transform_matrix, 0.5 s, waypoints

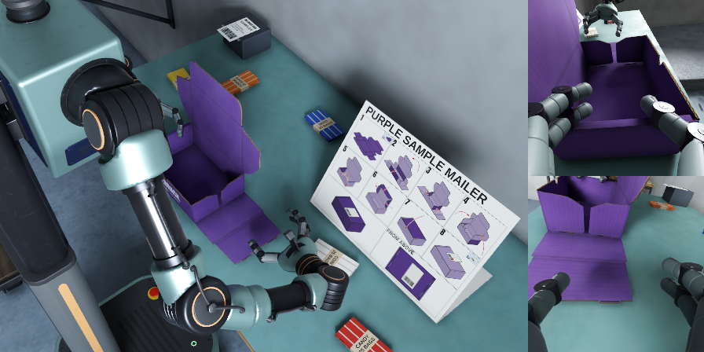R 337 -285 48, 16 93 -32, 97 -9 23, 96, tips 0 -58 146, 12 55 146, -12 56 147. L 296 95 87, 0 -94 -34, -99 5 -14, 50, tips 0 34 146, 12 -33 146, -12 -33 146. Base. Camera -157 -857 1150, 41 50 -77, 77 -63 0
right matrix: -0.180 0.970 0.163 0.337 0.351 -0.092 0.932 -0.285 0.919 0.225 -0.324 0.048; gripper: 0.096; thumb: 0.000 -0.058 0.146; index: 0.012 0.055 0.146; middle: -0.012 0.056 0.147
left matrix: -0.147 -0.989 0.001 0.296 -0.333 0.048 -0.942 0.095 0.931 -0.139 -0.336 0.087; gripper: 0.050; thumb: 0.000 0.034 0.146; index: 0.012 -0.033 0.146; middle: -0.012 -0.033 0.146
base: 0.000 0.000 0.000

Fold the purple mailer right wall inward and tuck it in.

right matrix: -0.224 0.956 0.190 0.346 0.298 -0.119 0.947 -0.308 0.928 0.269 -0.259 0.046; gripper: 0.094; thumb: 0.000 -0.056 0.145; middle: -0.012 0.055 0.147
left matrix: -0.161 -0.987 0.009 0.295 -0.333 0.046 -0.942 0.095 0.929 -0.155 -0.336 0.080; gripper: 0.051; thumb: 0.000 0.036 0.146; index: 0.012 -0.033 0.147; middle: -0.012 -0.032 0.146
